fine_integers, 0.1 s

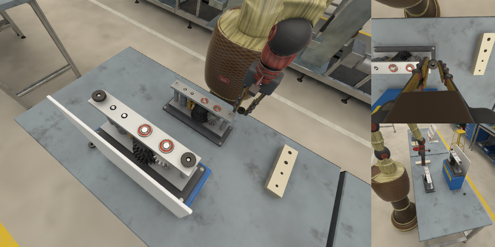R 400 158 197, 0 -1 -100, -3 100 -1, 27. Base. Camera 839 164 675, -46 -24 -86, -58 81 8
40011,15774,19724,418,-31383,81,2690,0,0,0

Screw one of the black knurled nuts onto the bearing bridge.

40558,15190,19672,418,-31387,75,0,18,19,2
